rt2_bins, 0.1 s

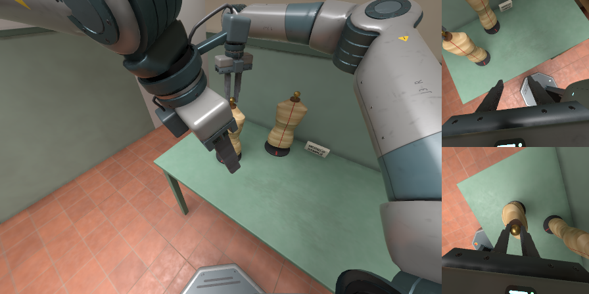R 721 -107 352, 0 0 -100, 30 -96 0, 27. L 348 -29 428, 18 -31 -93, -87 -49 0, 68. Base. Camera 136 -7 665, 70 -6 -71, -9 -100 0

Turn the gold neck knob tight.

0 128 128 128 128 128 86 255 128 128 128 128 128 128 120 128 128 128
